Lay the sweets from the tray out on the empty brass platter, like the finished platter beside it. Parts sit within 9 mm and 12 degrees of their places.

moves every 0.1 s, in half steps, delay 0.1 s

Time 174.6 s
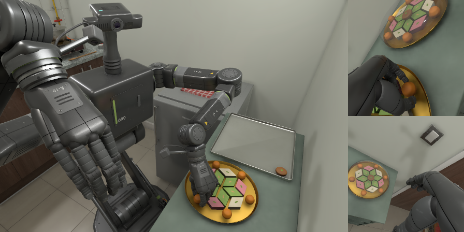C535 R465563309500600500576500435096t515488623i521606624m504606625r487607622l472604602e396573315 L519657356500600500459500591017t515476624i515431625m507456567r490459560l478460554e552590443

Li500497500
Li500497500m500500503r500500502l500500502
L498488503t500502500i500497500m500500505l500500504e498488499
L498472503m500500505e497478501
L504458505t500506500i500494500m500500504r500500502l501500503e499474506
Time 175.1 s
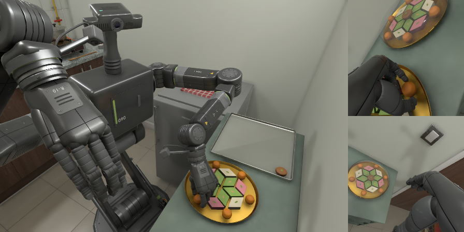C535 R465563309500600500576500435096t515488623i521606624m504606625r487607622l472604602e396573315 L519656356500600500459500591022t515479624i515428625m507457570r490459562l478461556e552590443

L514452508e503474515
L532460516500498500500r500500502e510478531
L557476526500496500500r500500502l500500501e517490547
L584490535e523502564
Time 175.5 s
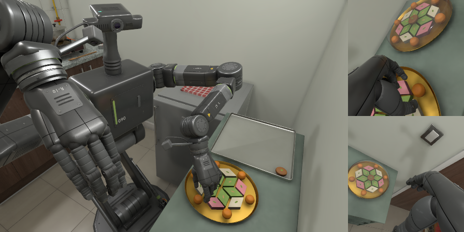C535 R465564309500600500576500435096t515488623i521606624m504606625r487607622l472604602e396574315 L521648357501600500458500591030t515484624i515422625m507457574r491459564l479461559e553585446

L601500542500496500500r500500502e524508574
L608498544e520506574
L609500547500496500500e516508572
L610498545500496500500e512510567
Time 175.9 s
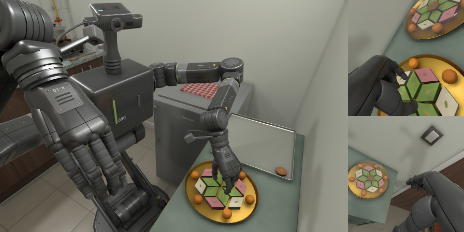C535 R465563309500600500576500435096t515488623i521606624m504606625r487607622l472604602e396573315 L541647364500600500456500590031t515485624i515422625m507457574r491460566l479461559e557585460

L612498546500496500500e509508565
L610494545500496500500e505508559
L609500547500496500500e503508550
L610500545500496500500
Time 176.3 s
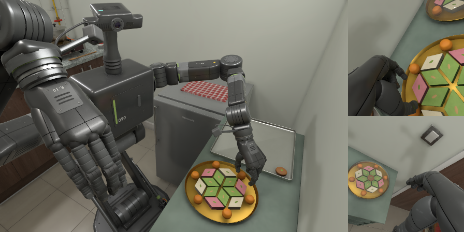C535 R465563309500600500576500435096t515488623i521606624m504606625r487607622l472604602e396573315 L563647373500600500454500589031t515485624i515422625m507457574r491460566l479461559e559587473

L610496545498496499500
L609498547500496500500
L610498545500496500500
L601500542
